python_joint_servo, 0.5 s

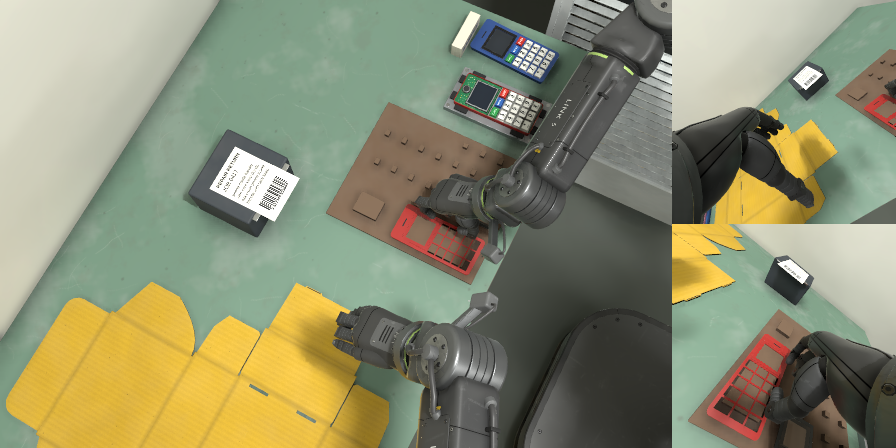R joints 81 31 -105 111 36 -69 100, 503 -39 833, -1 12 -99, 100 -4 -1, 23, tips 14 15 90, 14 63 91, 6 37 62, -8 34 55, -18 32 50. L joints 119 55 -115 127 66 -69 78, 484 177 1011, 0 0 -100, -100 0 0, 81, tips 13 10 103, 18 -89 104, 3 -90 105, -11 -90 102, -24 -88 86. Torso joints 686. Camera 378 309 2010, 22 -22 -95, -88 -47 -9
right.servo_j([1.407, 0.538, -1.833, 1.936, 0.634, -1.210, 1.750])
right.gripper.move(0.023)
right.move_thumb(0.014, 0.015, 0.090)
right.move_index(0.014, 0.063, 0.091)
right.move_middle(0.006, 0.037, 0.062)
right.move_ring(-0.008, 0.034, 0.055)
right.move_little(-0.018, 0.032, 0.050)
left.servo_j([2.080, 0.952, -2.000, 2.221, 1.158, -1.203, 1.365])
left.gripper.move(0.081)
left.move_thumb(0.013, 0.010, 0.103)
left.move_index(0.018, -0.089, 0.104)
left.move_middle(0.003, -0.090, 0.105)
left.move_ring(-0.011, -0.090, 0.102)
left.move_little(-0.024, -0.088, 0.086)
torso.move(0.686)

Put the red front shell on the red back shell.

right.servo_j([1.367, 0.476, -1.827, 1.894, 0.593, -1.225, 1.788])
right.move_little(-0.017, 0.032, 0.050)
